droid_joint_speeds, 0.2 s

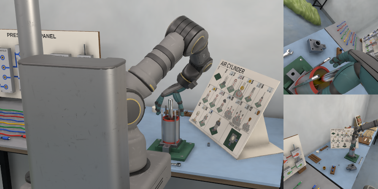R joints 41 48 41 83 7 64 -103, 506 4 944, 0 0 -100, -2 100 0, 76, tips 12 -5 104, 18 84 106, 4 83 106. Torso joints 582. Base. Camera -842 -407 1414, 90 34 -27, 35 -94 -2

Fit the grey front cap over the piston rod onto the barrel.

[0.04, -0.28, 0.10, -0.14, 0.09, 0.35, 0.16, 0.02, 0.000, 0.000, 0.000, 0.000, 0.000, 0.000, 0.000, 0.000, 0.000, 0.000, 0.000, 0.000, 0.00]
